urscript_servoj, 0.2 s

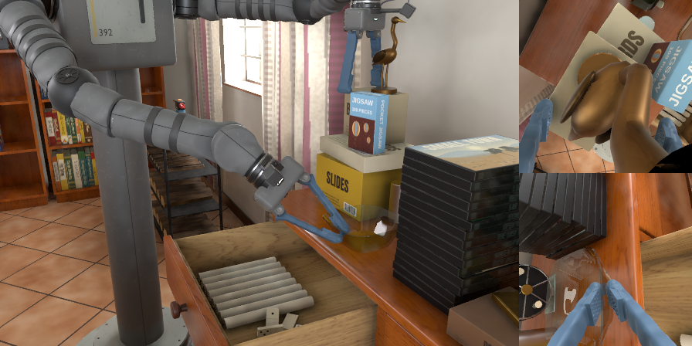R joints 55 3 -67 43 46 -29 -104, 793 41 778, 69 41 -59, -10 -76 -64, 4. L joints 82 39 -70 72 126 -129 83, 637 303 1005, 0 0 -100, 9 -100 0, 124. Camera 1259 -556 1138, -71 63 -31, 66 75 -2
servoj([0.9667, 0.0580, -1.1729, 0.7551, 0.8106, -0.5016, -1.8151]) # right
rq_move(248) # right
servoj([1.4372, 0.6744, -1.2157, 1.2638, 2.1952, -2.2535, 1.4457]) # left
rq_move(0) # left

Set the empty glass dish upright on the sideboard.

servoj([0.9779, 0.0014, -1.1562, 0.6946, 0.7431, -0.5887, -1.7266]) # right
rq_move(255) # right
